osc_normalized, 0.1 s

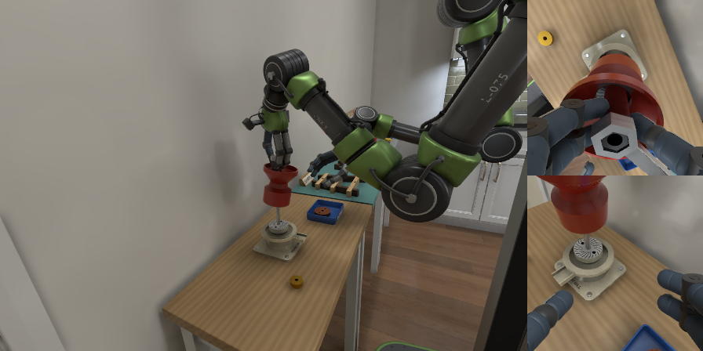R 427 -76 177, 70 43 -57, 59 -79 13, 70, tips 0 -44 145, 12 43 146, -12 43 147. L 523 43 256, 0 0 -100, 73 -69 0, 14, tips 0 18 144, 12 -14 145, -12 -13 146. Camera 314 666 462, 35 -87 -34, -94 -34 -8

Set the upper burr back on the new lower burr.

[0.000, 0.000, 0.000, 0.000, 0.000, 0.000, -0.10, 0.000, 0.000, 0.000, 0.000, 0.000, 0.000, 0.000, 0.000, 0.000, 0.008, 0.011, -0.056, 0.000, 0.000, 0.000, 1.00, 0.000, 0.000, 0.000, 0.000, 0.000, 0.000, 0.000, 0.000, 0.000]
